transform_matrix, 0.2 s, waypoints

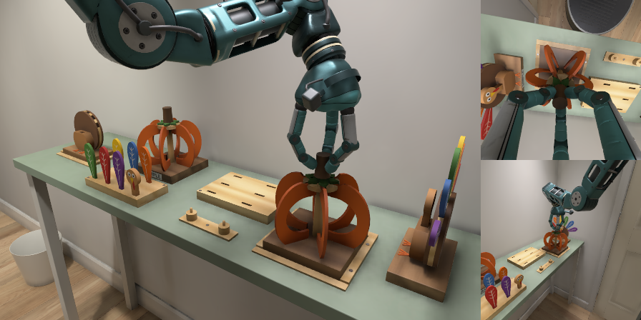R 494 -184 165, 1 0 -100, 24 97 1, 17, tips 0 -18 151, 14 8 151, -15 9 151. Base. Camera 18 -446 381, 68 63 -37, 68 -73 -1
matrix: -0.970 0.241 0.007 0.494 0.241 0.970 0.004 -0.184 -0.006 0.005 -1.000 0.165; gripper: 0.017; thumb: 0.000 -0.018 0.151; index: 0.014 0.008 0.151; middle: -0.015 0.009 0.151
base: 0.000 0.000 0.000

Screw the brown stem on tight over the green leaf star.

matrix: -0.815 0.580 -0.001 0.493 0.580 0.815 0.001 -0.185 0.002 0.000 -1.000 0.166; gripper: 0.002; thumb: 0.000 -0.007 0.147; index: 0.002 0.000 0.144; middle: -0.002 0.001 0.144
